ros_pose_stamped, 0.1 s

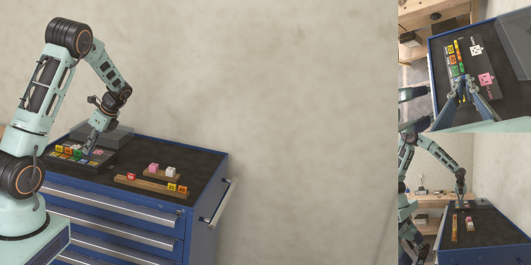R 508 96 1030, 1 44 -90, 100 0 0, 7. Base. Camera -683 -659 1700, 89 25 -39, 31 -95 9
pose: {position: {x: 0.5077, y: 0.0959, z: 1.0302}, orientation: {x: -0.690, y: -0.687, z: -0.162, w: 0.159}}
gripper: {position: 0.0075}
base: {forward: 0.0000, left: 0.0000, turn_left: 0.000}

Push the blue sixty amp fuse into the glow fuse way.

pose: {position: {x: 0.5077, y: 0.0959, z: 1.0212}, orientation: {x: -0.690, y: -0.687, z: -0.162, w: 0.159}}
gripper: {position: 0.0000}
